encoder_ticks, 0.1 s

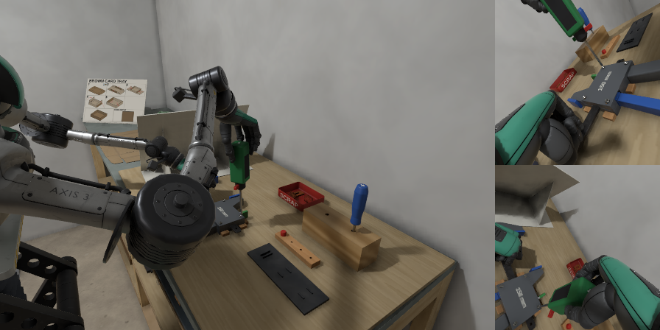R joints 64 25 -53 98 44 -83 24, 543 -25 235, 7 -6 -100, 87 50 3, 36, tips 15 20 124, 21 70 125, 4 71 125, -13 68 120, -27 66 109. L joints 32 50 -50 101 51 -33 4, 516 133 41, 22 -17 -96, -76 59 -28, 0, tips 21 -44 80, 17 -51 125, 7 -43 74, -10 -40 66, -23 -38 59. Torso joints 339. Base. Camera 190 -629 508, 49 77 -40, 84 -53 0
2777,2334,1443,3167,2548,1108,2325,36,15,20,124,21,70,125,4,71,125,-13,68,120,-27,66,109,2412,2614,1475,3202,2624,1678,2090,0,21,-44,80,17,-51,125,7,-43,74,-10,-40,66,-23,-38,59,339,0,0,2048

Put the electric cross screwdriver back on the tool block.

2770,2334,1439,3159,2546,1115,2322,21,16,59,110,20,51,120,4,59,122,-11,62,119,-27,66,109,2414,2608,1469,3191,2628,1675,2084,0,21,-44,81,17,-53,125,7,-43,74,-10,-40,66,-23,-38,59,339,0,0,2048
